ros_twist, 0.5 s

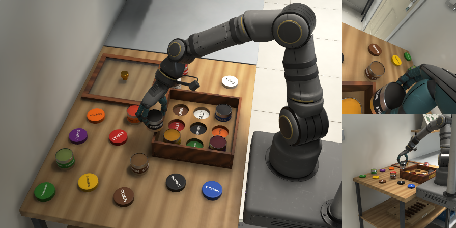R 469 -28 946, 0 -1 -100, 71 71 0, 45, tips 12 8 105, 18 66 105, 3 66 105. Base. Camera 233 846 1887, 14 -68 -72, -98 -20 -1

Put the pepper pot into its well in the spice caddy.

twist: {linear: {x: -0.172, y: -0.103, z: 0.001}, angular: {x: 0.01, y: -0.01, z: 0.00}}
gripper: {position: 0.031}
thumb: {thumb_x: 0.000, thumb_y: 0.000, thumb_z: 0.000}
index: {index_x: 0.000, index_y: 0.000, index_z: 0.000}
middle: {middle_x: 0.000, middle_y: 0.000, middle_z: 0.000}
cmd_vel: {linear: {x: 0.000, y: 0.000}, angular: {z: 0.000}}
